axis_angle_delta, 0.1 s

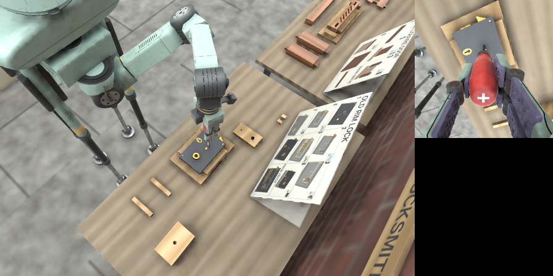R 618 92 188, 0 3 -100, 92 -38 -1, 26. Base. Camera 847 -228 930, -26 36 -90, 78 63 3

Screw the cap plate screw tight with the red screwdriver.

position: 0.1 -0.1 -0.2; rotation: 0.00 0.00 -1.00 28.5; gripper: 0.0
base: 0.0 0.0 0.0
